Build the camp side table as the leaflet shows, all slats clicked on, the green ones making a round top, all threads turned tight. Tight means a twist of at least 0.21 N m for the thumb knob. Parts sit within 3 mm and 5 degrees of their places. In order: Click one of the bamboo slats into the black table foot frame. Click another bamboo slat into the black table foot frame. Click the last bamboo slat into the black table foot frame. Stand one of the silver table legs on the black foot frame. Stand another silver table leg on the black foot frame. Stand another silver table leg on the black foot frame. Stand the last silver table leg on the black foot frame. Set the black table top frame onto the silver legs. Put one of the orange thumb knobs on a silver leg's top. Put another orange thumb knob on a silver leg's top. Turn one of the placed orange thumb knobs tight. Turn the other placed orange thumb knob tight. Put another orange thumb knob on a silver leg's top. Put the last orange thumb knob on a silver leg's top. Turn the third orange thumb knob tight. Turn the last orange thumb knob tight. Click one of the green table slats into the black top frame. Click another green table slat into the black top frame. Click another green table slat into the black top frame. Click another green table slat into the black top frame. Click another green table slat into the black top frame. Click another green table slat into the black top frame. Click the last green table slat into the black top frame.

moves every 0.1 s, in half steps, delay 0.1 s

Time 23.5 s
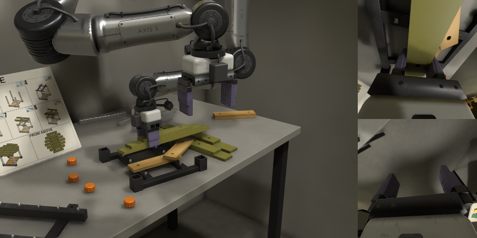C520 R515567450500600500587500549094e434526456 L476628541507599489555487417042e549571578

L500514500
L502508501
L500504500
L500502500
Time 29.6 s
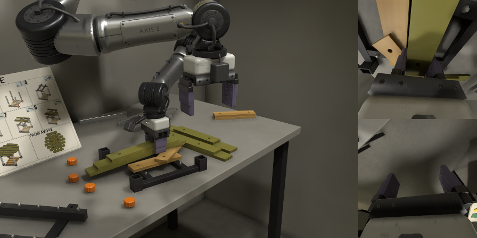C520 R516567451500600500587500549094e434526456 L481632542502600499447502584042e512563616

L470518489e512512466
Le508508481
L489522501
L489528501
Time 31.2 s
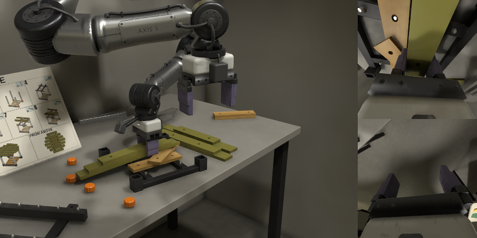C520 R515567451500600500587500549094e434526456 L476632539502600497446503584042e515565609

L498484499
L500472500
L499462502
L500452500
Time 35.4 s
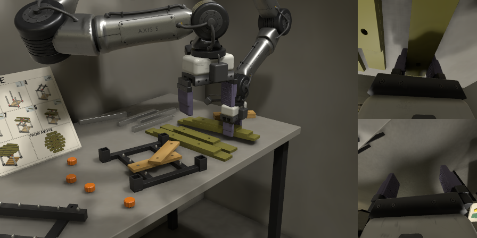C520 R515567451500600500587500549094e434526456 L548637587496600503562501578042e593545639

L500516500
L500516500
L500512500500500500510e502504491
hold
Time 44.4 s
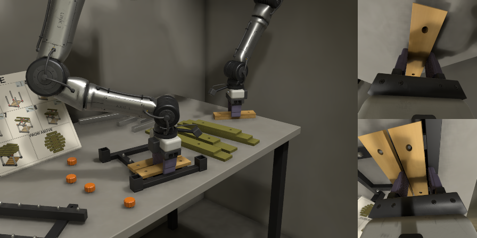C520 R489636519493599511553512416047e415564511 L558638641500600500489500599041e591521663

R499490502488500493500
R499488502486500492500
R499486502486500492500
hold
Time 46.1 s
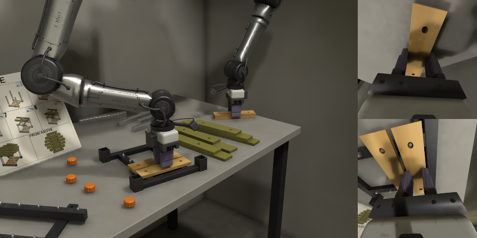C520 R489633519501600499554499416024e411563513 L558638641500600500489500599041e591521663

R502520501e508502496
R502520501
R500522500
R500524500
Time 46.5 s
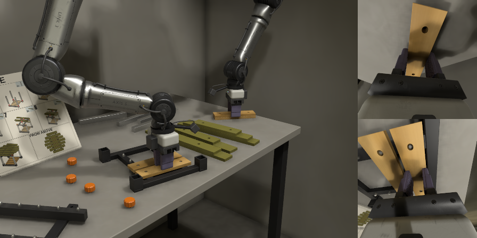C520 R489635519500600500554500416024e412563513 L558638641500600500489500599041e591520663

hold
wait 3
R500508500 L502486501
R501492498 L498470499
R500468490 L483450483498498499500
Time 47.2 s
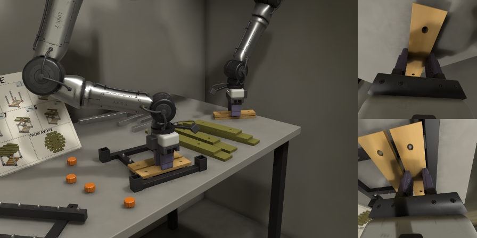C520 R489635519500600500554500416024e412563513 L558637641500600500489500599041e592520663

R501448473 L462442461498496499500
R499450438500500500500e491480457 L438452437497492500500e486506504
R499464409e497478443 L424470419496488499500e462534503
R501472388e501476439 L416486407496486499500e439554502
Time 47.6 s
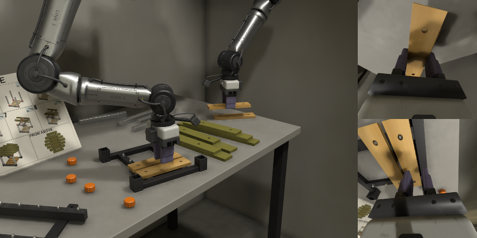C520 R489627514500600500554499416024e410561509 L551627634500600499486501599041e592517665

R499478389e502478443 L412492406496488499500e426564499
R501480400e503478448 L414496405496488499500e420568494
R501482419 L418498408496488499500e415570488
R500488446 L419498406494488501500e409570478
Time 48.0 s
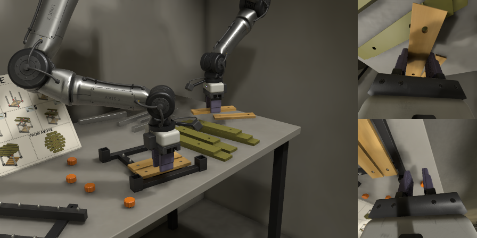C520 R490621490500600500554500416024e410557497 L532625613502600496476504597041e578529665

R499494473 L417500405496488499500e406568470
R499498492 L419500406496488499500e403566461
L420500405496488499500e403562455
L421500403496488499500e403558448
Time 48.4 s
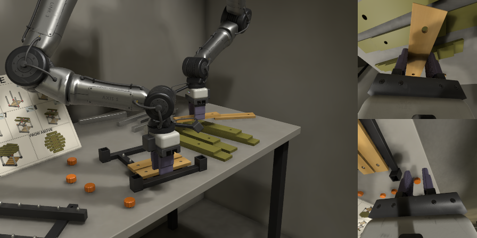C520 R489620484500600500554500416024e410555493 L516625593503600493468507594041e559543659

L421500403497488500500e404554441
L423500402497488500500e405548433
L424500400496488499500e407542428
L424498400496488499500e411534423
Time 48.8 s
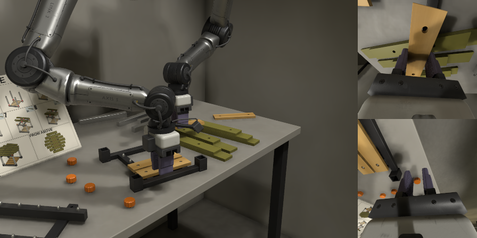C520 R489620484500600500554500416024e410555493 L500625573504600491460510591041e539555647

L424498400496488499500e413528417
L427500400497486497500e417522412
L430504402497486497500e422516409
L438512411497488500500e437510413
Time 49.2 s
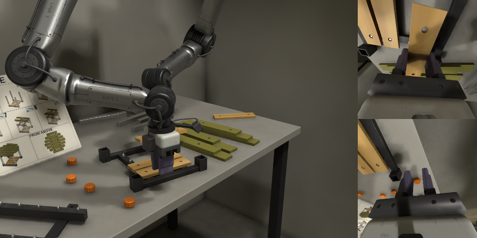C520 R489620484500600500554500416024e410555493 L485625552507599489452513587041e522561630

L451520430499490502500e463512421
L471522459e487512446
L490520484
L498514499
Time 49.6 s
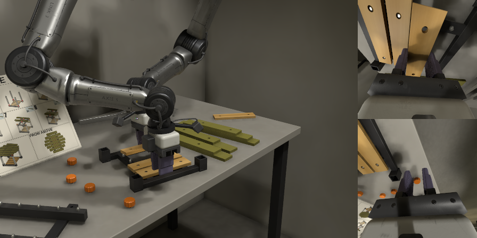C520 R489620484500600500554499416024e410555493 L476629540507599489447513584041e513563614

L502510501
hold
L500504500
hold
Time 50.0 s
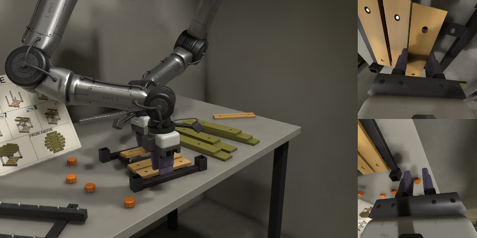C520 R489620484500600500554500416024e410555493 L476630540507599489447513584041e513563613

hold
hold
L500506500
L499512502501500498500
L499520502
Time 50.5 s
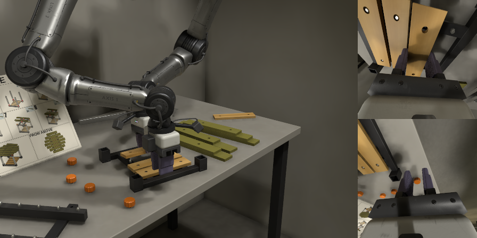C520 R489620484500600500554500416024e410555493 L476631540507599489447513584041e513563613

L499522502
L500520500
L500512500500500500510
L500506500500500500506
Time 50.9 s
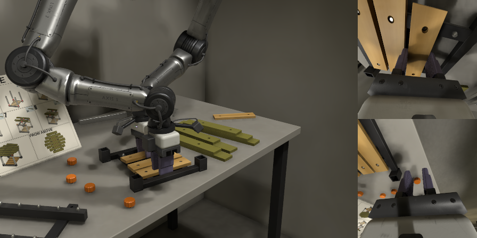C520 R489620484500600500554500416024e410555493 L475635540507599490447513584041e513564611

hold
L500504500498500499500
hold
hold
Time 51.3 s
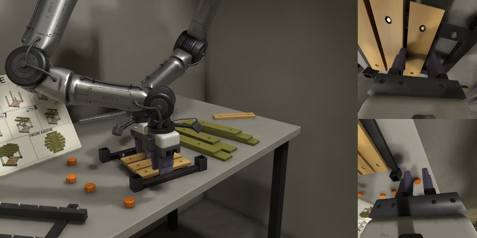C520 R489620484500600500554500416024e410555493 L475636541507599490447513584051e512564611

hold
L503498500507500503500e509504492
L501492498512500507500e513506487
L501486498515500510500e510506488
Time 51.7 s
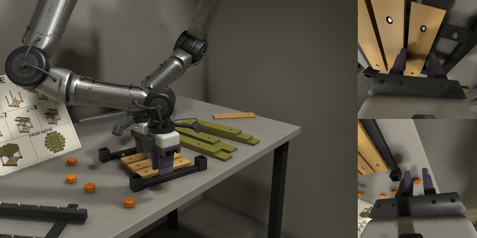C520 R489620484500600500554500416024e410555493 L475635540507599491447512584047e513564611

L500486500515500510500
L500490500
L500496500503500503500
hold
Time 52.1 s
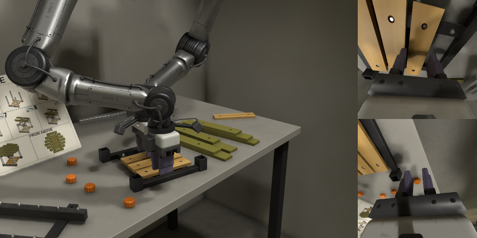C520 R489620484500600500554500416024e410555493 L476633540501600500447501585047e514565609

L499500502500500500477
L500500500
hold
hold
hold
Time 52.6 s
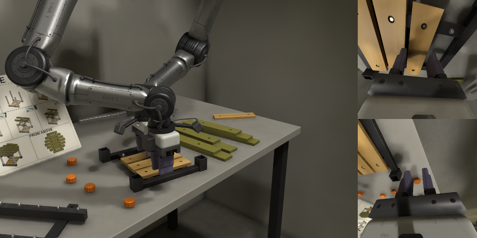C520 R489620484500600500554500416024e410555493 L476633540501600500447501585047e514565609

hold
hold
hold
hold
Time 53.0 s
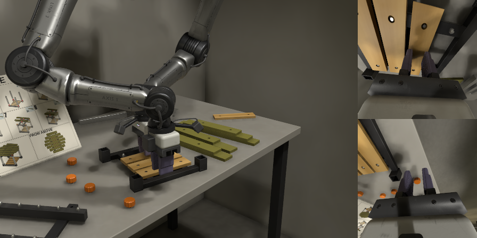C520 R489620484500600500554500416024e410555493 L476633540501600500447501585024e514565609

L500504500
L500510500
L500518500
L500520500
L502522501e509504489
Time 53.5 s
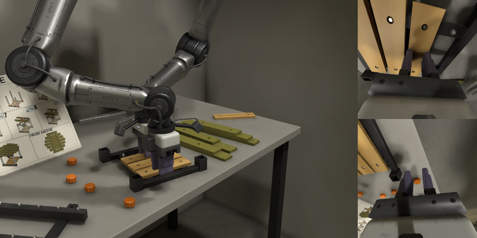C520 R489620484500600500554500416024e410555493 L476634540501600500447501585024e514565608

L502526501e516508487
L500526500
hold
hold
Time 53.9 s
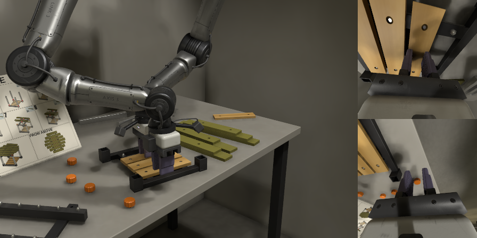C520 R490620484501600500554500416024e410555494 L476635540500600500447500585024e516565607

L500510500
L503492503
L514466514
L532446531500502500528e525496548
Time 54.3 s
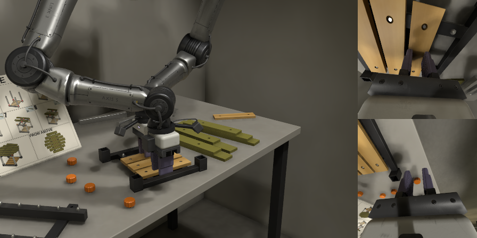C520 R489620484500600500554500416024e410555493 L476634540500600500447500585024e516566608

L556456558500506500500e549496570
L577476577500510500500e569494584
L587492590501510498500e581488591
L588498594501512498500e588482589
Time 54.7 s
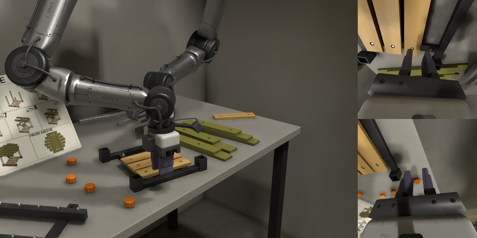C520 R489620484500600500554500416024e410555493 L488626552500600500450500587026e524565621

L586502595500512500500e592474584
L586504595500512500500e593466580
L584506593500512500500e592460574
L583506595500512500500e593454570
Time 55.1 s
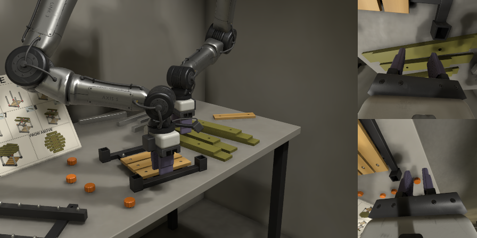C520 R489620484500600500554500416024e410555493 L505626572500600500458501591052e542560638

L582504596500512500500e594446565
L580502598501512498500e593440560
L582502596501512498500e591434553
L579500597500512500500e589430546
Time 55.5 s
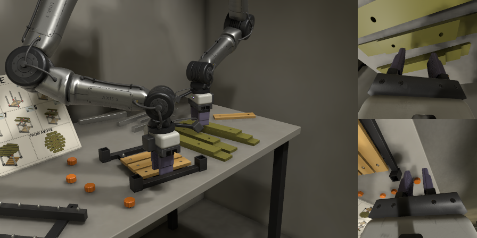C520 R489620484500600500554500416024e410555493 L522627592501600500466500594052e561549652

L577500598500512500500e588424540
L577498598500512500500e583424531
L577498598500512500500e579422523
L576496600500512500500e574422516
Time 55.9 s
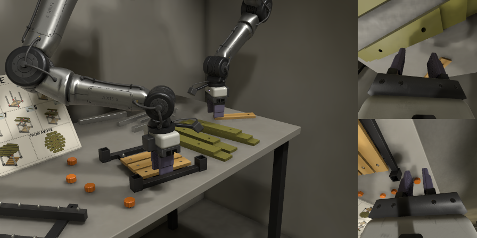C520 R489620484500600500554500416024e410555493 L538626612500600500474501597052e579534661

L573496600500514500500e568424511
L571496600501514498500e559430506
L562498591501514498500
L554502577500512500500
